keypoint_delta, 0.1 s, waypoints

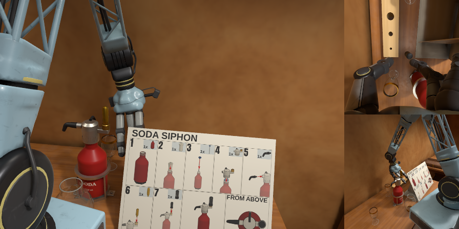R -79 465 799, 26 96 -4, -6 -3 -100, 41, tips 0 -33 176, 30 124 157, 0 31 178, -30 124 157. Camera 632, 3 43 90, 100 -7 0

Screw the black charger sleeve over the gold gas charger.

R500542470498500498498501507t500500500i500500500m500500500
